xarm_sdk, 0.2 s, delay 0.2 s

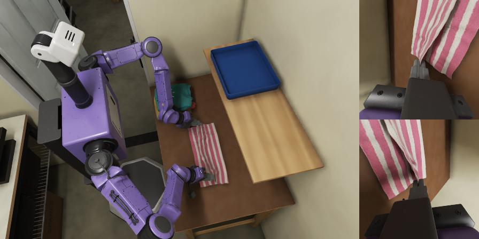R 466 -284 64, 73 -7 -68, 67 -7 74, 2. L 499 26 64, 73 -7 -68, -67 7 -74, 2. Base. Camera 315 -627 1223, 7 52 -85, 96 -27 -8
right.set_servo_cartesian([465.8, -284.3, 64.1, 132.5, -0.2, 84.3])
right.set_gripper_position(17)
left.set_servo_cartesian([499.2, 26.0, 63.7, -132.6, 0.3, -96.0])
left.set_gripper_position(17)
base.move(0.0, 0.0, 0.0)

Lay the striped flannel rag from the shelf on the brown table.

right.set_servo_cartesian([449.9, -284.1, 49.3, 131.5, -0.2, 84.2])
right.set_gripper_position(0)
left.set_servo_cartesian([483.2, 28.0, 47.9, -131.5, 0.1, -95.9])
left.set_gripper_position(0)
